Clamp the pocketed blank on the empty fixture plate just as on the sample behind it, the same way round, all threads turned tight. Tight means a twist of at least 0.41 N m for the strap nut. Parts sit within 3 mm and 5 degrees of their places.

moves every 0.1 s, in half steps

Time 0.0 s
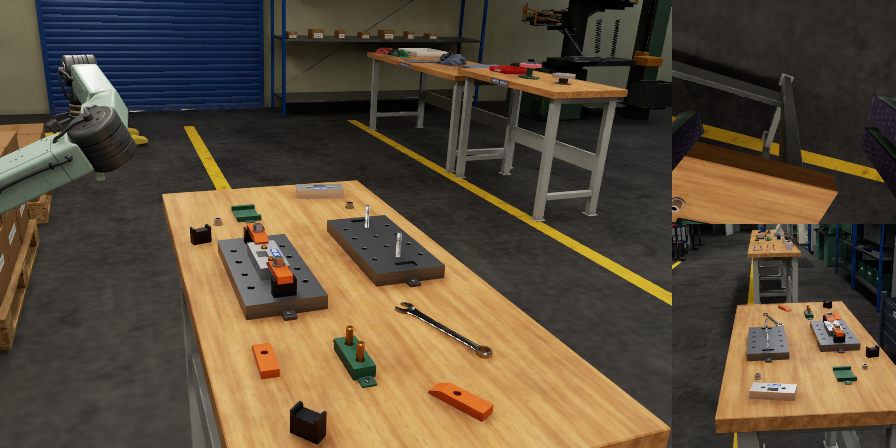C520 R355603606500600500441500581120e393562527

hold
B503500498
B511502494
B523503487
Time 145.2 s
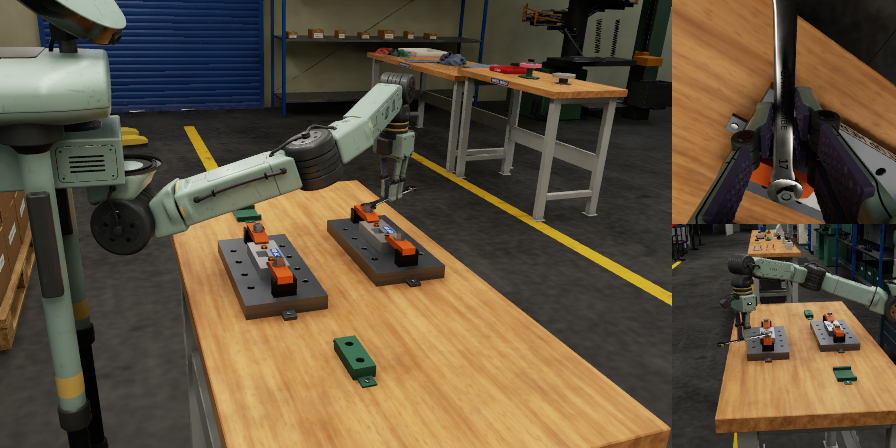C520 R535608603500600501577501436016e490569528

hold
hold
R507498494500512500500
R513498488500522500500
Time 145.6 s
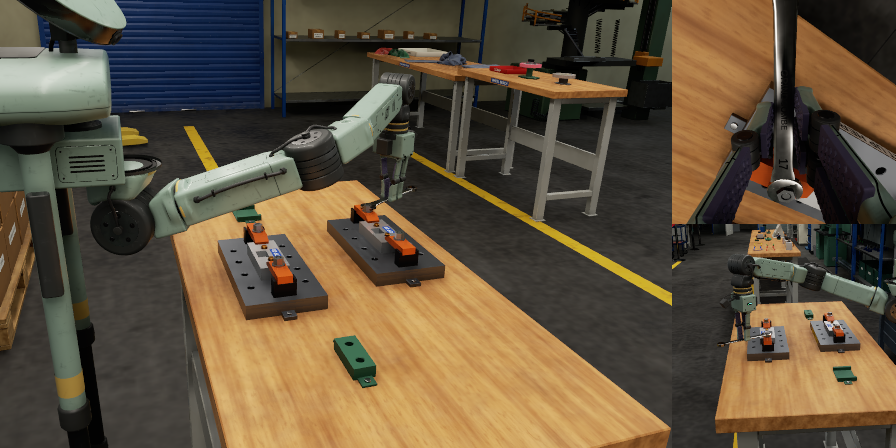C520 R535608603500600500575500434016e490569528

R516498485500528500500
R515498482500530500500
R515500482498530499500
R513500482498528499500
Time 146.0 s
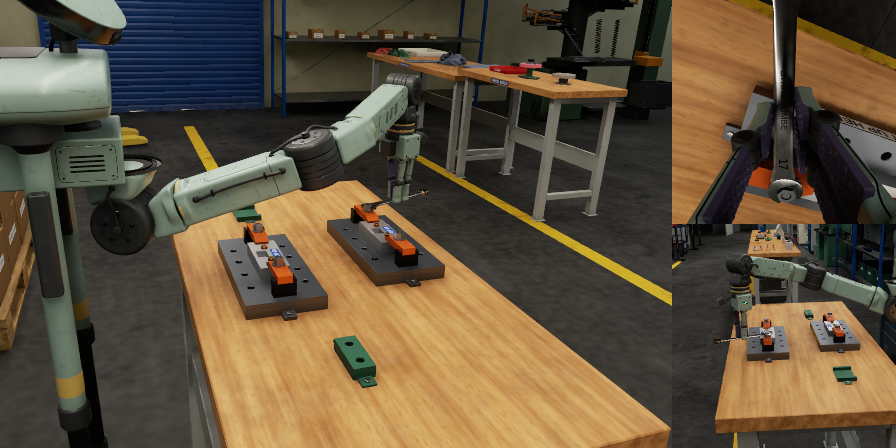C520 R538608600500600501561501421016e490569526

R513500482498530499500
R512500479498530499500
R512500479500530500500
R510500478500530500500
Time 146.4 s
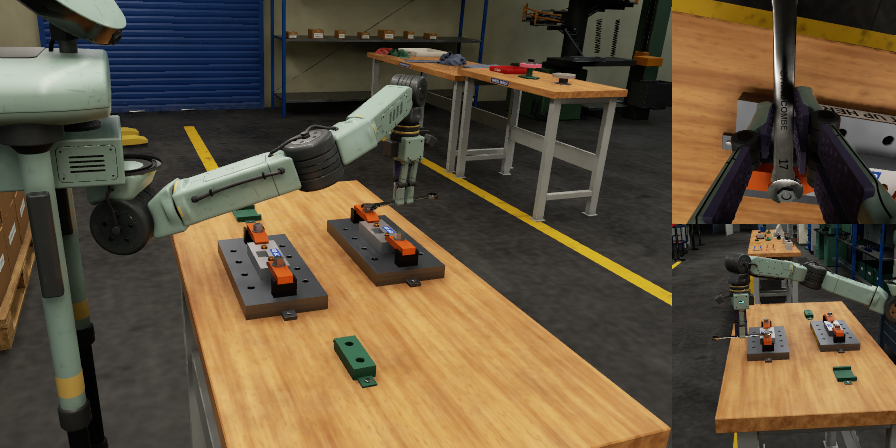C520 R541608596500600501545501411016e490569524

R511500476498530499500
R509500478498528499500
R506500483498520499500
hold
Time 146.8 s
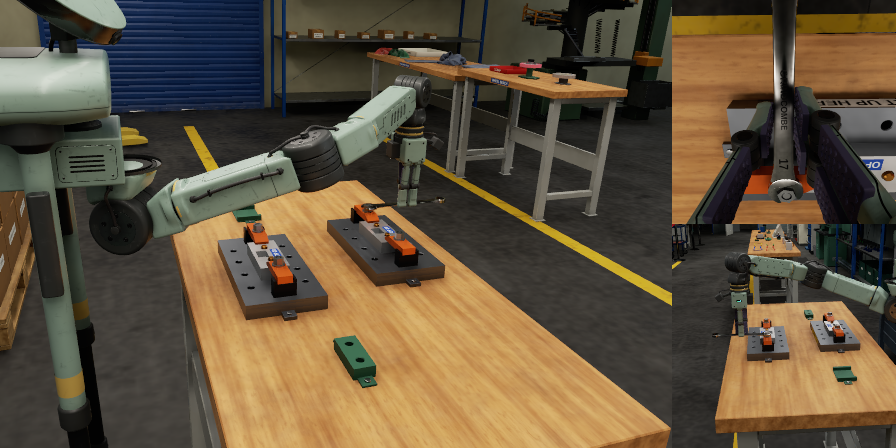C520 R542608593500600501530501405016e490568522

hold
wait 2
R498498499498498499500
R497498503498492499500
R496498505
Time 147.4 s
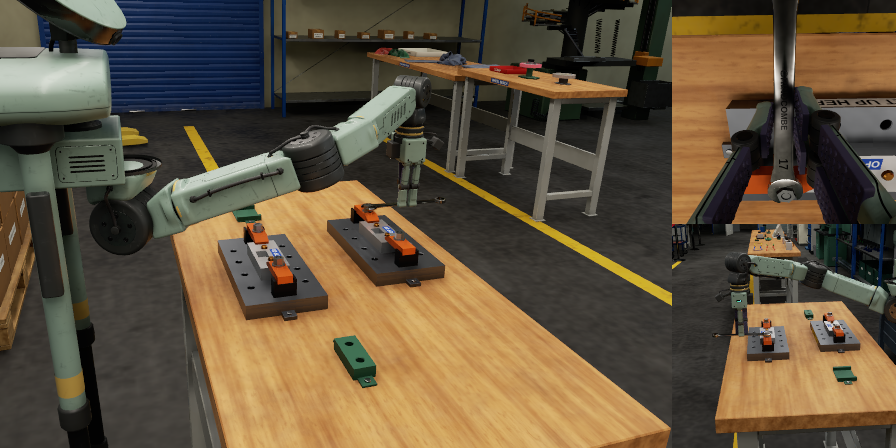C520 R542608593500600500531500405016e490568522

R499498504500494500500
R508498507
R517496513
R520488514
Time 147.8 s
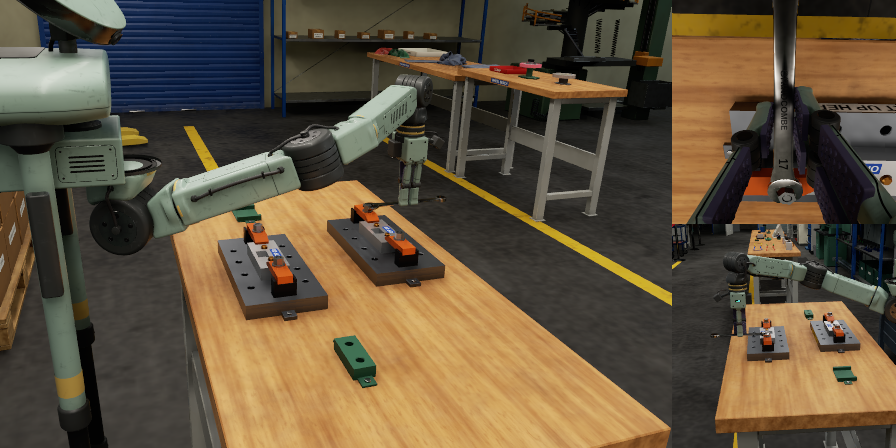C520 R543607594500600500533500406016e490568525

R518476509500498500500
R513462494500496500500
R513456473500494500500
R524464437501492498500
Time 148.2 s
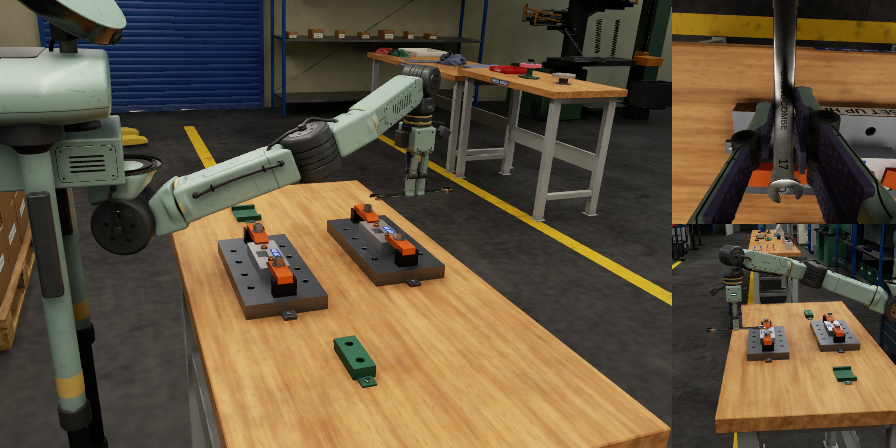C520 R547600593500600500536500407016e489566529

R535478404500488500500
R539494387500486500500
R539508388500486500500
R537524398500488500500
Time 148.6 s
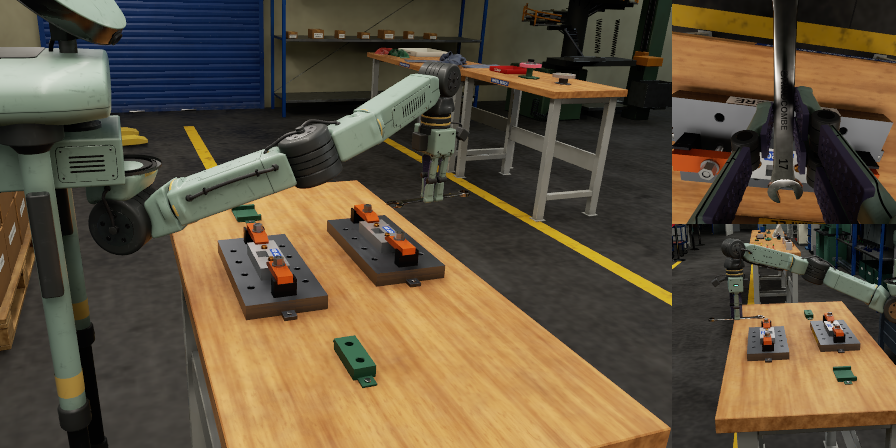C520 R554599571500600501545500411016e489565515

R530536415497490501500
R519542450498494499500
R507538481500496500500
R501524498
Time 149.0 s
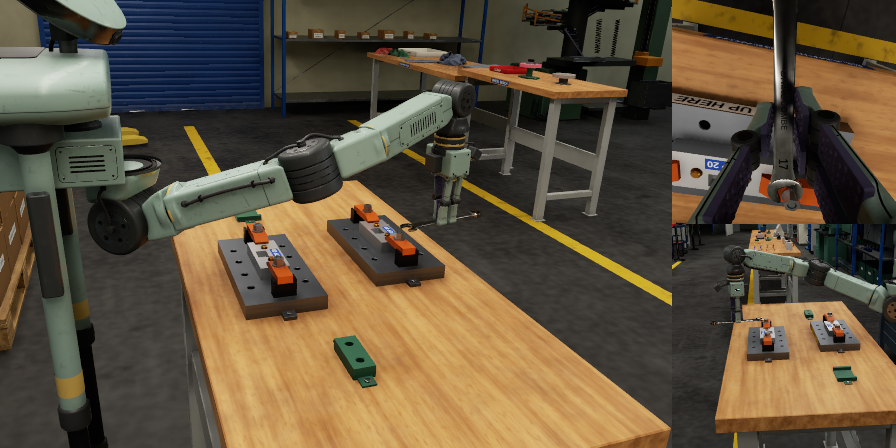C520 R559607560500600500549500413016e489569506

hold
hold
hold
R498498499
R493498495
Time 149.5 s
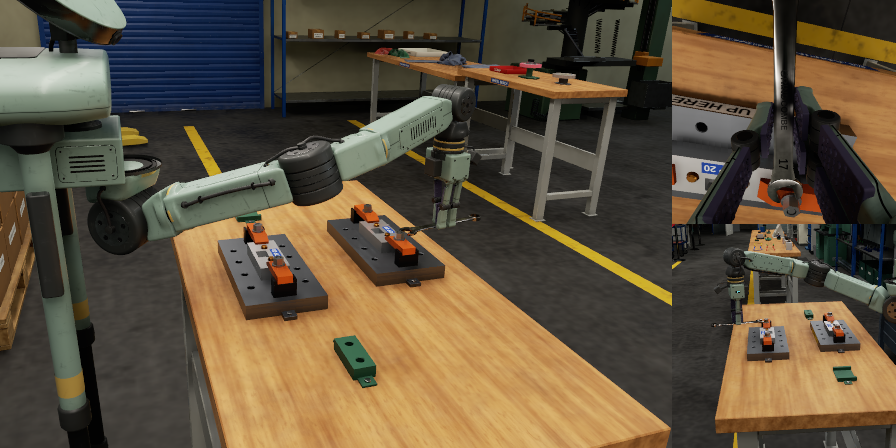C520 R558608559500600500550500413016e489569506

R490498494
R492498493
R496500494
R496500494
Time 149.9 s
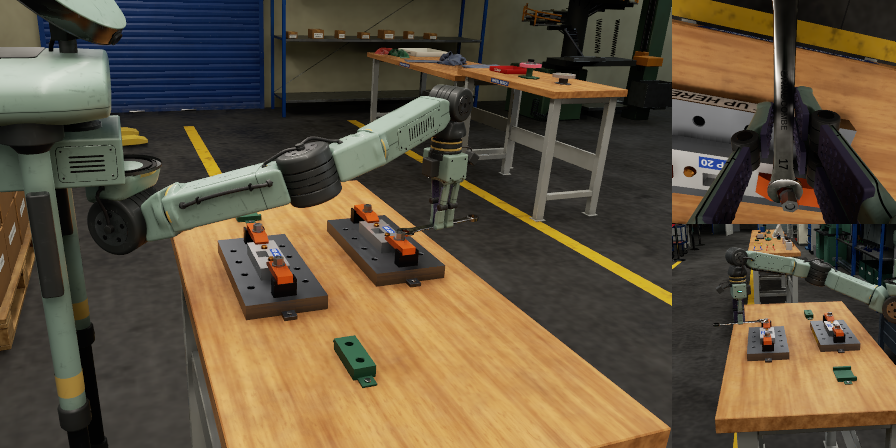C520 R557608558500600500550500413016e489569503

hold
R496498500
R496498500
hold
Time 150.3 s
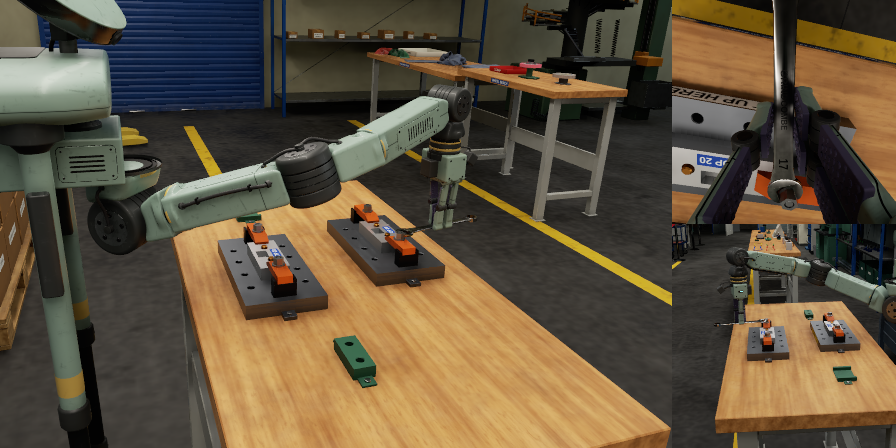C520 R556608558500600500550500413016e489569502

R498498499
R499498497
R498498495
R496500494e501506492
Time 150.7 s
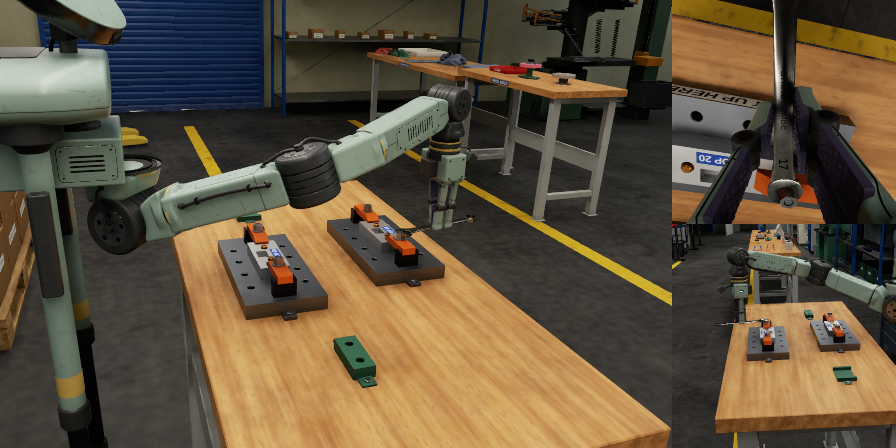C520 R556607557500600500550500413016e488569501

R491500495e500506489
R490500492
R490498492
hold
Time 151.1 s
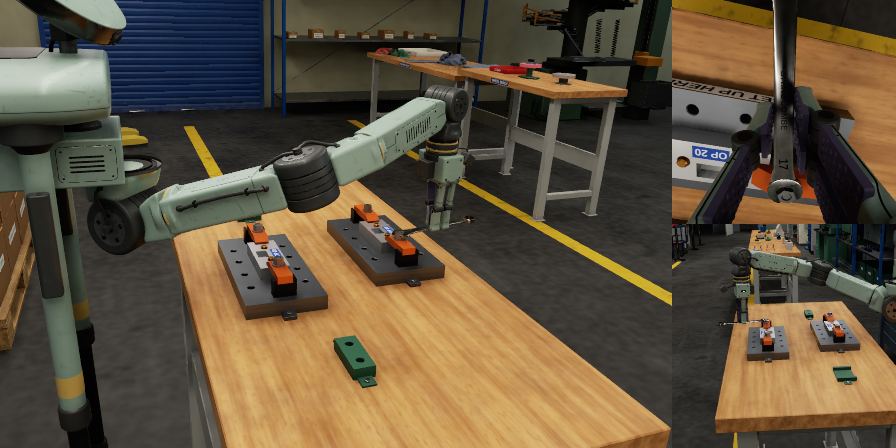C520 R554608555500600500550500413016e488570499

hold
hold
R503498493500512500500
R506498483500522500500
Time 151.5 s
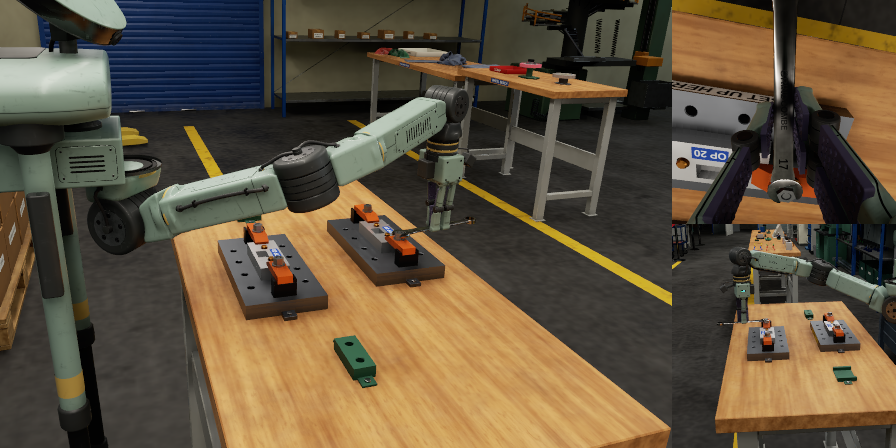C520 R555608554500600500546500411016e488570498

R508498479500528500500
R509500478500530500500
R507500477499530502500
R507500477499530502500
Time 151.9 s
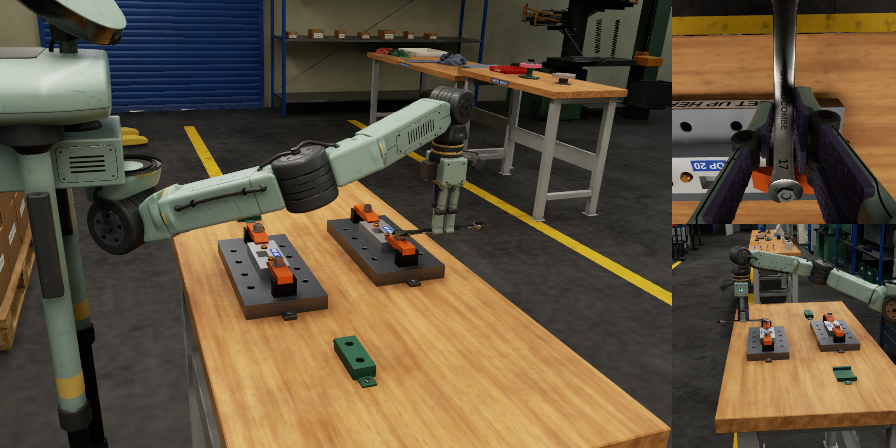C520 R556608550500600500528500404016e487569497

R505500476500530500500
R503500475500530500500
R503500475499532502500
R501500475499532502500
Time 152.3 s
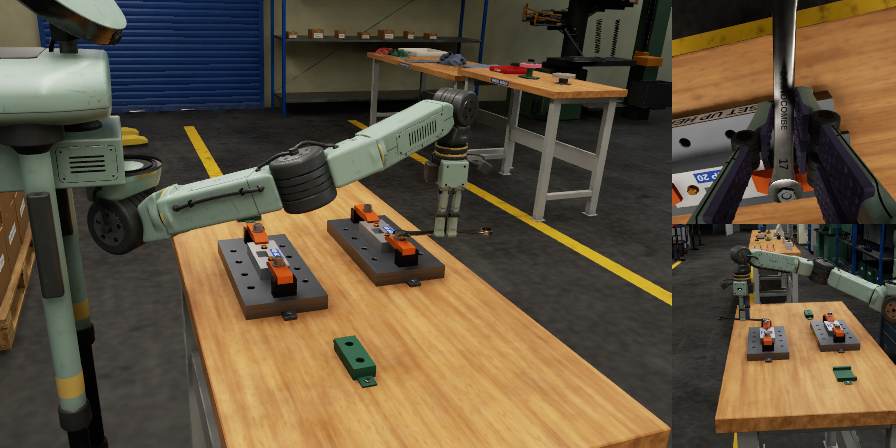C520 R557608546500600501509501400016e487569495

R500500472497532501500
R499500474498530499500
R499500480497522501500
hold
